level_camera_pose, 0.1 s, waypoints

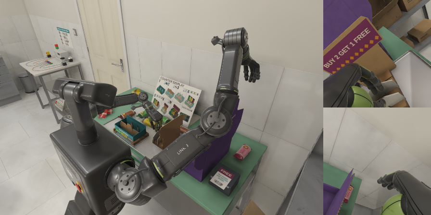R 322 350 738, 0 100 0, 82 0 57, 96, tips 15 -12 123, 21 106 124, 4 106 125, -13 107 122, -28 104 102. L -59 791 985, 6 100 -7, -72 9 69, 14, tips 15 -32 124, 24 -61 126, 6 -62 126, -10 -40 66, -22 -39 60. Base. Camera 1732, -1 54 84, 100 2 0
R581588435500600500582500557096t500500500i500500500m500500500r500500500l500500500 L485698496506600493428509569014t500500500i500500500m500500500r500500500l500500500 B500500500

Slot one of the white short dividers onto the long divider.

R581588435500600500581500558096 L485702496507600494428509569015t500500501m501501500r500500499l501500500
